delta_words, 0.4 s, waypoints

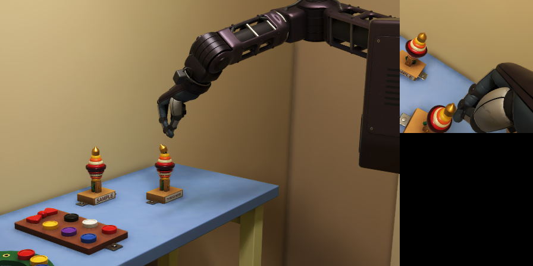R -58 281 1245, -4 100 -4, -70 0 71, 0, tips 11 43 101, 17 32 99, 5 44 103, -8 36 47, -18 36 42. Camera 424, 0 22 98, 100 -2 0

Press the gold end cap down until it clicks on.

R left 7 down 4 away 4 open 13t500479503i506525506m501517502r500498506l500498504
